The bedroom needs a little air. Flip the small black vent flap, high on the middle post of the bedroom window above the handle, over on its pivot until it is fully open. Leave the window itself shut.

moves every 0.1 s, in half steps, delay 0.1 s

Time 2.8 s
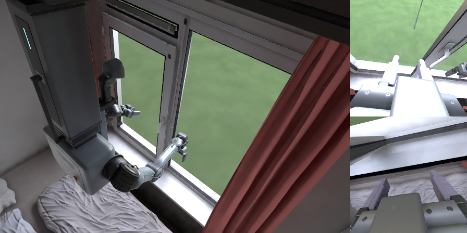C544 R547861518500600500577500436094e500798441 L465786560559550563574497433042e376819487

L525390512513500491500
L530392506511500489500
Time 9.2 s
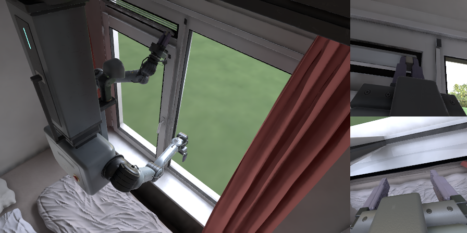C544 R548861519500600500577500436094e500798441 L507638560541423549577500436015e407714546

hold
hold
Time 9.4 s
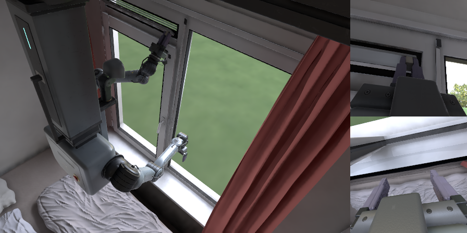C544 R548861519500600500577500436094e500798441 L507638560541423549577500436017e407714546

hold
L500498500500500500530
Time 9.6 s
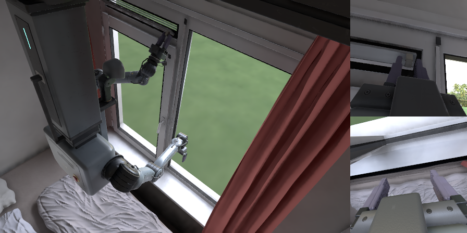C544 R547861518500600500577500436094e500798441 L506639560541423549577500436030e407715546

L494508494
L487520485500500500540
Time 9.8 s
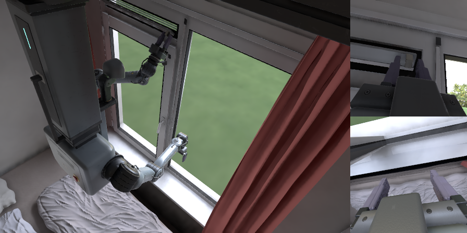C544 R547861518500600500577500436094e500798441 L506639560541423549577500436044e407715546

L474532468496500504536e479502508
L461542453491498507500e471496510
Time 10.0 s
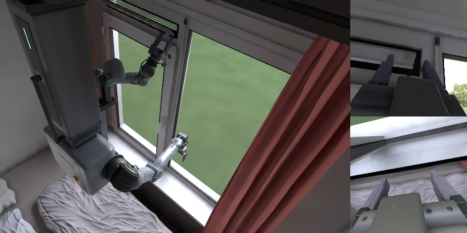C544 R547861518500600500577500436094e500798441 L505641558541423549577500436073e406716547

L452546442487498509500e475496508
L450546442485500511500e480496504
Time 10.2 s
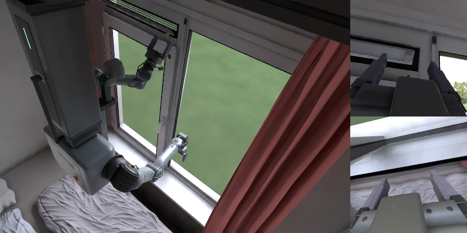C544 R547861518500600500577500436094e500798441 L501646553543426552577500436094e403715548

L460534451487500511500
L471524464489500507500
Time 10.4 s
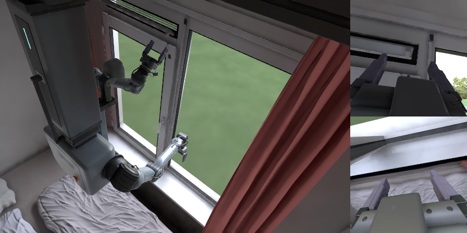C544 R547861518500600500577500436094e500798441 L495651547546431556577500436094e400715549

L485512481494500504500
hold
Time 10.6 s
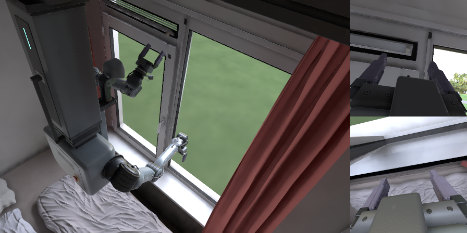C544 R547861518500600500577500436094e500798441 L492654542549435558577500436094e400714549

hold
L500498500
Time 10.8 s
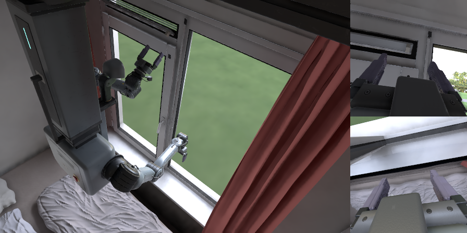C544 R547861518500600500577500436094e500798441 L491655542549436559577500436094e400714549

hold
hold
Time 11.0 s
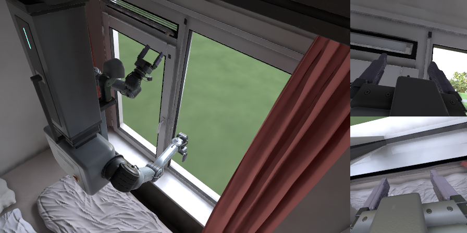C544 R547861518500600500577500436094e500798441 L491654542549436559577500436094e400714549

hold
hold
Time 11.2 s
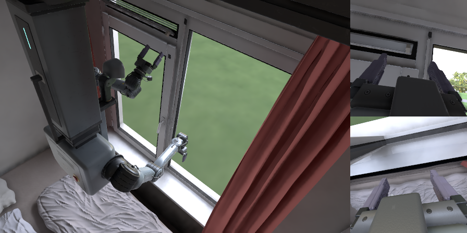C544 R547861518500600500577500436094e500798441 L491654542549436559577500436094e400714549

hold
hold
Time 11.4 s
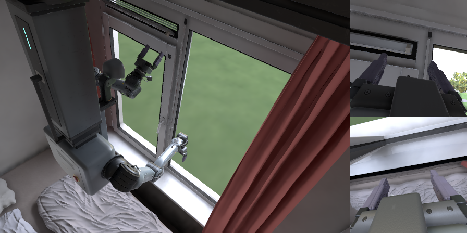C544 R547861518500600500577500436094e500798441 L491654542549436559577500436094e400714549

hold
hold
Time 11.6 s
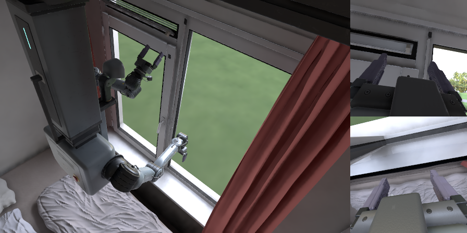C544 R547861518500600500577500436094e500798441 L491654542549436559577500436094e400714549

hold
hold
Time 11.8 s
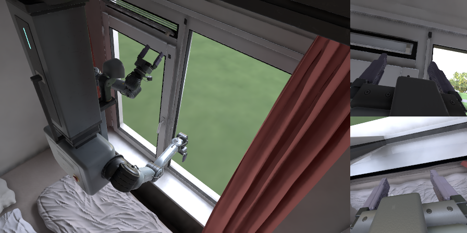C544 R547861518500600500577500436094e500798441 L491654542549436559577500436094e400714549

hold
hold
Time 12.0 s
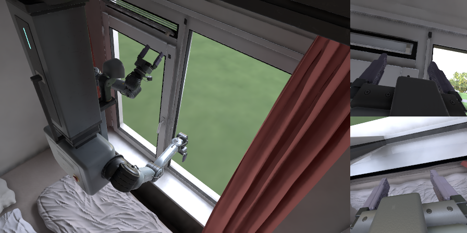C544 R547861518500600500577500436094e500798441 L491654542549436559577500436094e400714549

hold
hold
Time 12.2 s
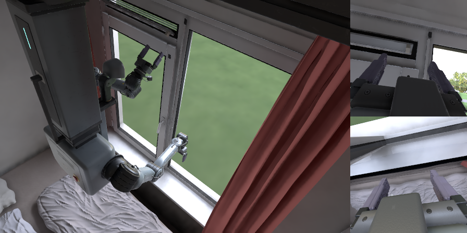C544 R547861518500600500577500436094e500798441 L491654542549436559577500436094e400714549

done
